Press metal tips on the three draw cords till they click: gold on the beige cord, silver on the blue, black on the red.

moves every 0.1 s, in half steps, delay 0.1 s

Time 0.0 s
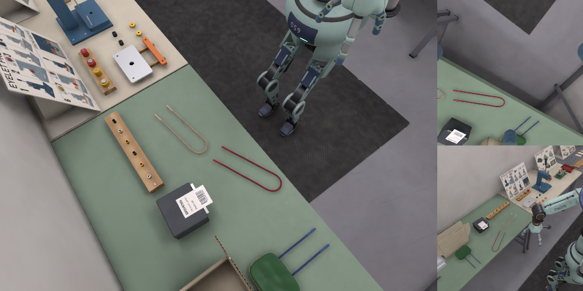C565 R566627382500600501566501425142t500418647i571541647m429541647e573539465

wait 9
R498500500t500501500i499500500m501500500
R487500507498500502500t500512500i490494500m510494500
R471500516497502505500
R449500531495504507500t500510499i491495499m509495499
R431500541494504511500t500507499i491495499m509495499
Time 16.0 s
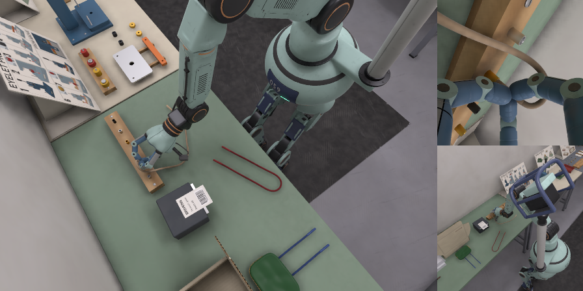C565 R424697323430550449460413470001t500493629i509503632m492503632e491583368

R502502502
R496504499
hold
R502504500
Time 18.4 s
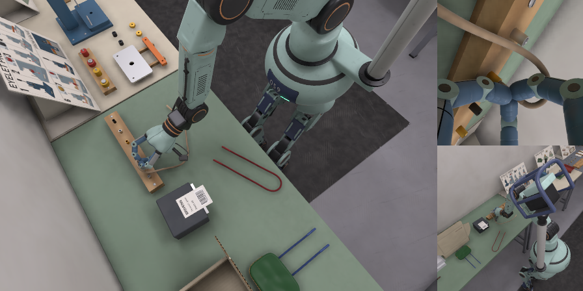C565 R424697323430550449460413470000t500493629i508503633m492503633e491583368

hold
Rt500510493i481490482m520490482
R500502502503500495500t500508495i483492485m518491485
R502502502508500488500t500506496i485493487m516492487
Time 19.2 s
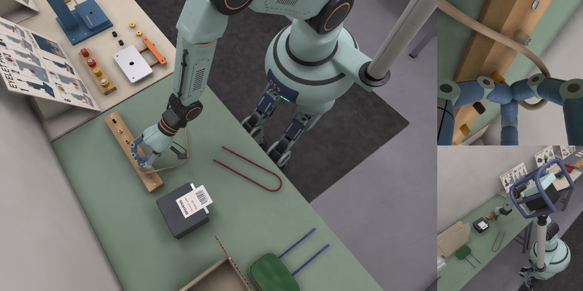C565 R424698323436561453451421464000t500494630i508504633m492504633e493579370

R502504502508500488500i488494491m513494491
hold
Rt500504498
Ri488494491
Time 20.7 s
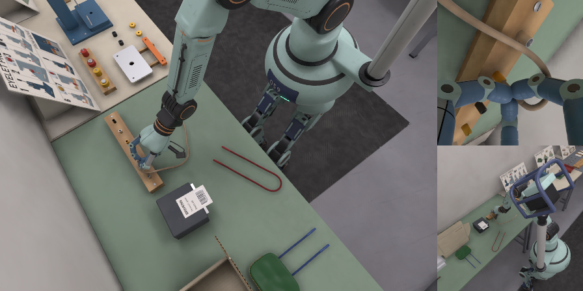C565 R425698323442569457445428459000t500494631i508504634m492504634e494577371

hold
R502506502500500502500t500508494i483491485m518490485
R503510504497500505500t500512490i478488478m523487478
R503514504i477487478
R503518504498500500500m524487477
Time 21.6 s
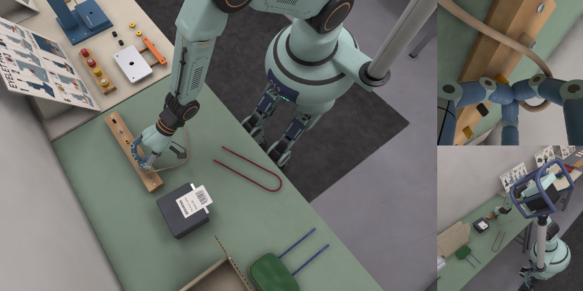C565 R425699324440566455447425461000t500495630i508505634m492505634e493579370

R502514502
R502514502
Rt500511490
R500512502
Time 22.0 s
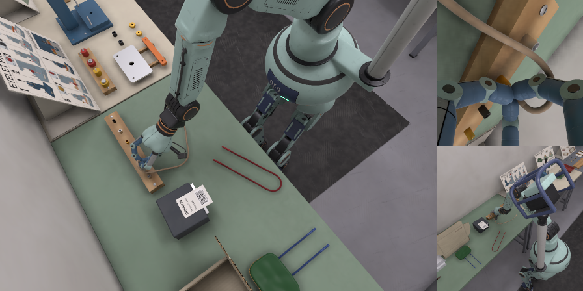C565 R425699324440566455447425461000t500495631i508505634m492505634e493579370

hold
hold
hold
R500502500t500510492i479488480m522487480
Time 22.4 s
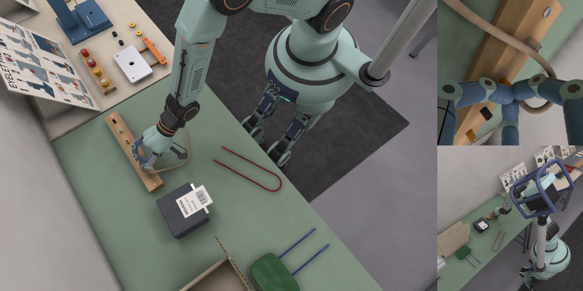C565 R425700324440566455447425460000t500495631i508505634m492505634e492579370

Rt500503496i487493489m513492489
R500500502t500490502i503502497m497502497
R500498502t500486503i508505498m492505498
Rt500488503i509506499m491506499
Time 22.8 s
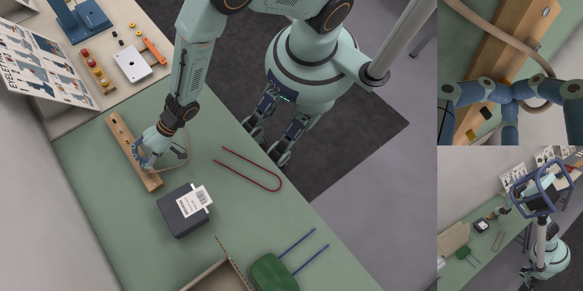C565 R425700324441567455446426460000t500494631i508504634m492504634e493579370

R500498500t500492501
Rt500495501i502501501m497501501
Rt500496500
Rt500496501m501500500
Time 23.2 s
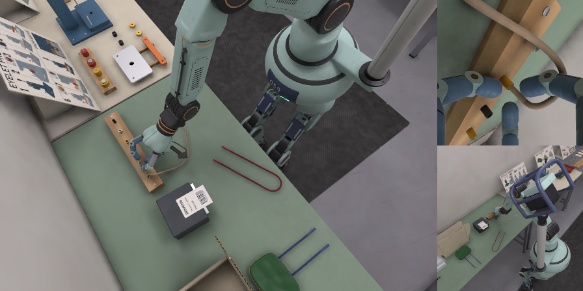C565 R425700324441567455446426460022t500482632i517510633m483510633e493579370

Rm501500500
R500500500
R505496505t500498502
R512490510
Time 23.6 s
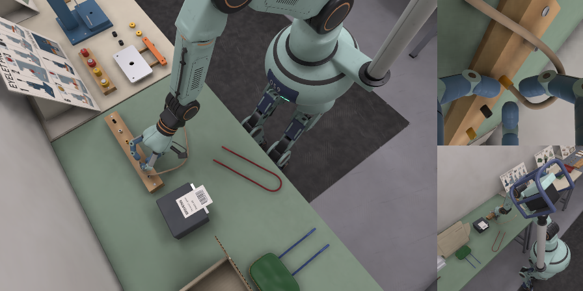C565 R425700324441567455446426460022t500481631i516509633m484509633e493578370

R519482514t500501501
R525476519502500502500t500503500
R526476525506496501500
R527480531513490501500
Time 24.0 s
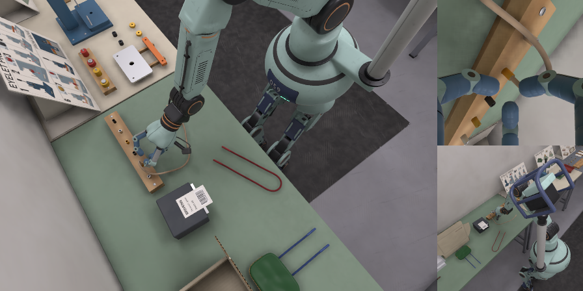C565 R429696327440567456447426460022t500480633i516509633m484509633e496574372

R522484536521482502500
R518488539529476502500
R513494544536468505500
R512498549542462505500
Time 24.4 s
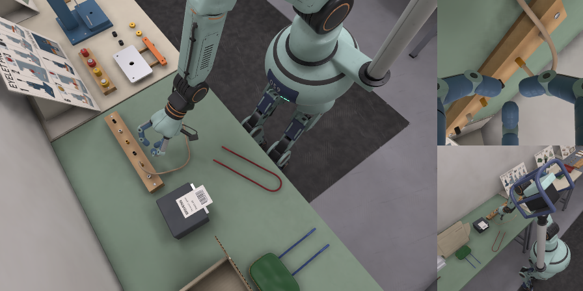C565 R434693334444571458452430446021t500482633i516509633m484509633e499567377

R510500549544458505500
R510498549544458503500
R510500547543458501500
R510500547544458503500
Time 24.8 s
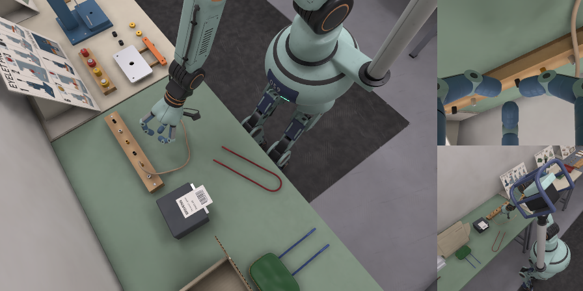C565 R437692346453582468480454413021t500482633i516509633m484509633e501563382

R512500547542456503500
R512500547541454502500
R509506545545454499500
R509512543548452496500
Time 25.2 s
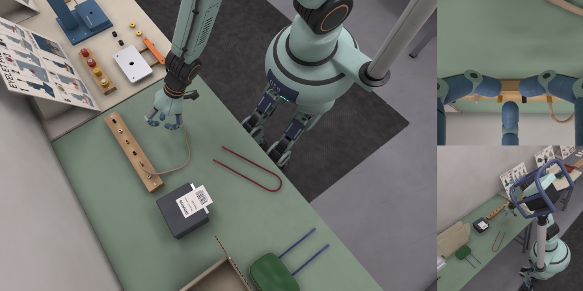C565 R440692357460590480513484402021t500482633i516509633m484509633e503560385

R509518541548452494500
R508522539545452492500
R508526537545450491500
R507526535543452489500
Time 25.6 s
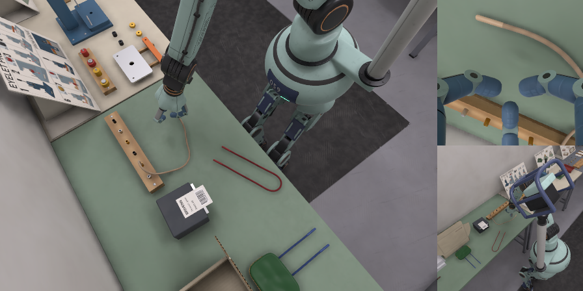C565 R442696367468595499548516414021t500482633i516509633m484509633e502561384

R509524531537460490500
R507520523529468492500
R505516513517482494500
R501512506508492498500
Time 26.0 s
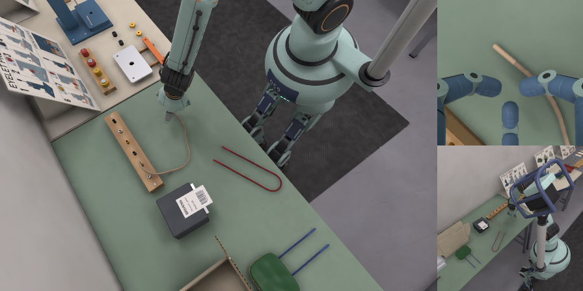C565 R444701374473595516574531440021t500482633i516509633m484509633e499565381

R500508502
hold
hold
R498500502
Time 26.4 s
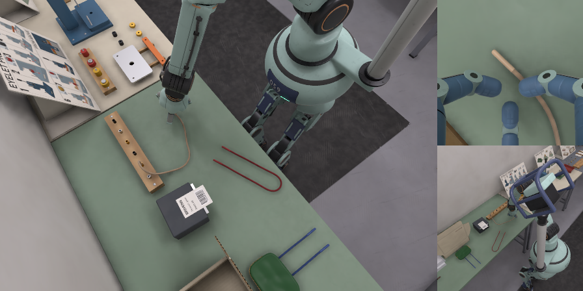C565 R444703375473594519576533444021t500482633i516509633m484509633e498567380

R492508512500502498500
R486518521502504498500
R483520526502504500500
R485520526500504500500
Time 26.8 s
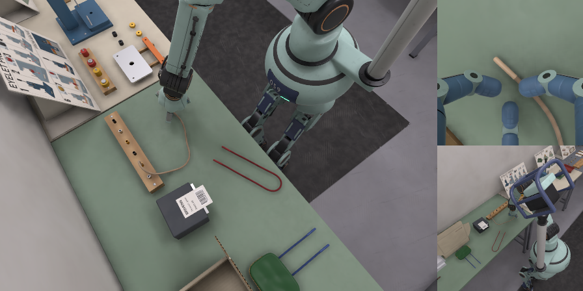C565 R443705378474595519576532443021t500482633i516509633m484509633e496569380

R491516516500502500500
R499512504
R500508500
R500508498
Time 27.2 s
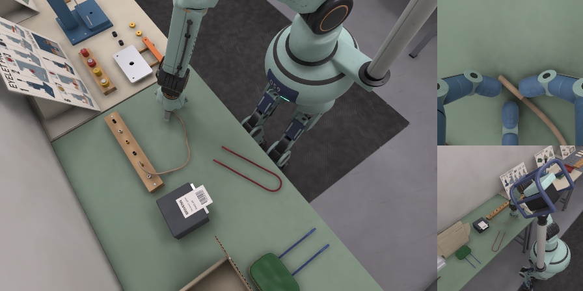C565 R441709381475595520575532442021t500482633i516509633m484509633e492571381

R500510500
R500510500
R500510500
hold
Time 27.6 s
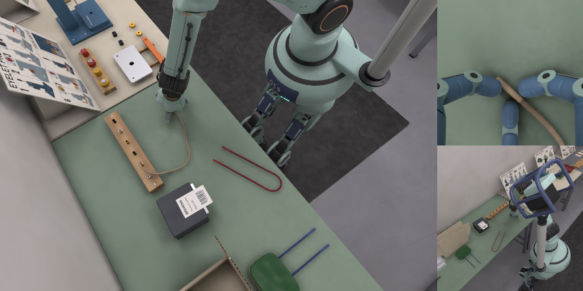C565 R441710381475595520575532442020t500482633i516508632m484509632e492572381

R498510500i500502501
hold
Ri500503502
R498508502m499503503
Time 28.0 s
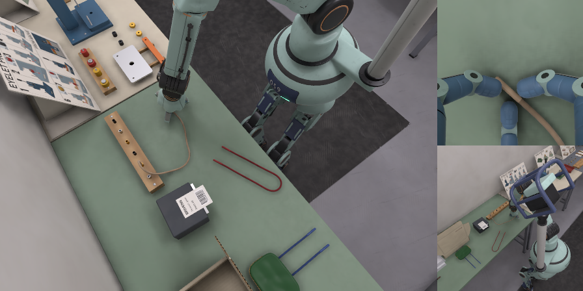C565 R441710381475595520575532442019t500482633i516507631m485508631e491573381

Ri501504503
hold
Rt500500499m499503503
Rt500505499i497500502m503500502
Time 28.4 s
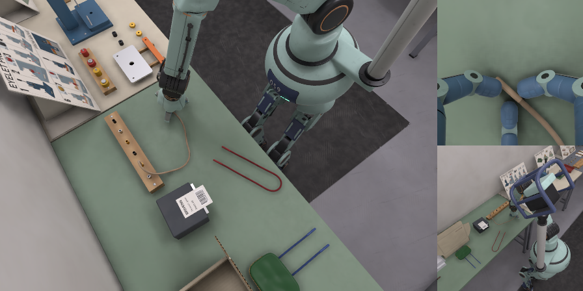C565 R441710381475595520575532442019t500482633i515508631m485508631e491573381

Rt500505500m503499502
Ri497499501m504499501
Rt500504500i497499501m504499501
Rt500503501i497499501m504499501
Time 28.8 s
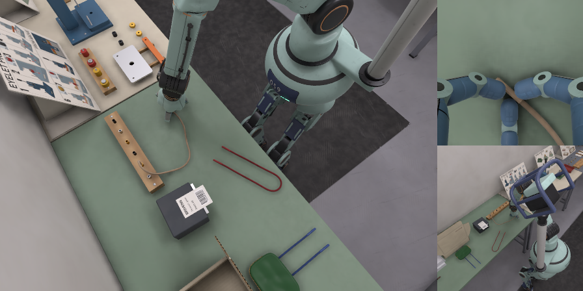C565 R441710381475595520575532442012t500486632i512506632m488506632e491573381

Rt500500501i497499501m504499501
Rt500498501i496498501m499501501
Ri496498500
Rt500505498i493497495m507497495
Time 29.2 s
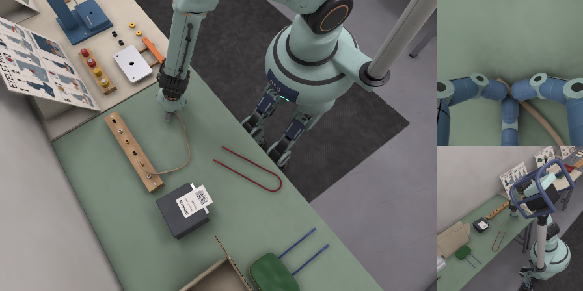C565 R441710381474595520575533442007t500488632i510505632m490505632e491573381

R498510500t500511494i487494489m515493489
Rt500515490i481490482m521490482
hold
Rt500509495
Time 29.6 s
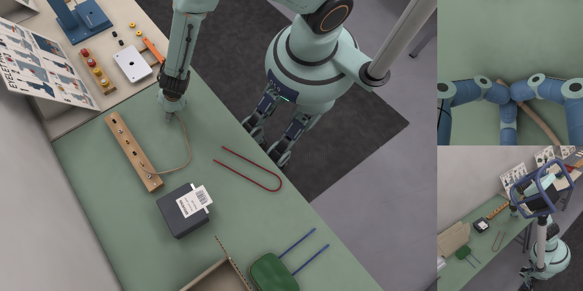C565 R441711381474595520575533442002t500491628i508503631m491503631e491573381

hold
hold
hold
hold
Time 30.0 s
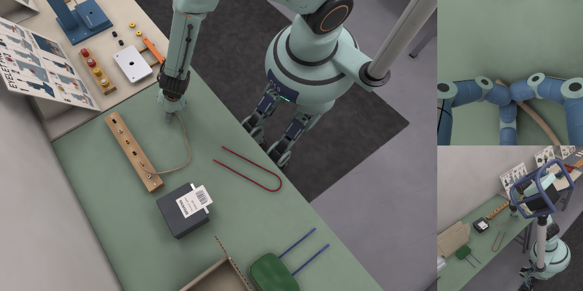C565 R441711381475595520575532442001t500493628i509503631m491502631e491573381

R500496500
R500490500
R500484498
R500480498498502500500
R495474497493508504500
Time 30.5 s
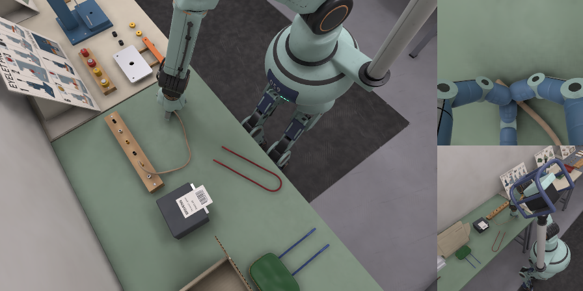C565 R441709381475595520575532442001t500493628i508503632m491503632e492571381

R491470494485516507500
R487466486476526511500
R484462481468534513500
R479460476460540515500t500506496i484493486m516493486
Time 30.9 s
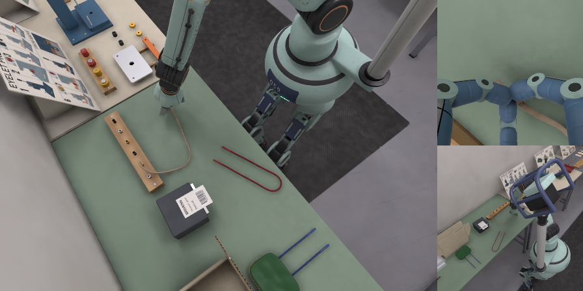C565 R439703380472595515568530433001t500493628i508503632m491503632e496566384

R476460474454544516500t500504497i487494489m514495489
R476462472452544514500t500505497i486494488m515494488
R475464470451544512500t500506496i485493487m516494487
R473474469453542510500t500507495i484492485m517493485
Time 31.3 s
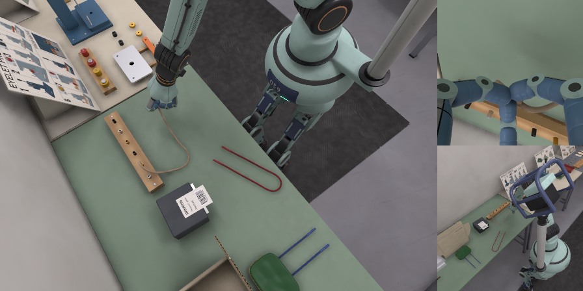C565 R434694373463593495540511409001t500493628i508503632m491502632e500561389

R470482465453540508500t500508495i483492484m518492484
R467492462450538506500t500509494i482491483m519492483
R465498458450538504500
R463500459451534502500
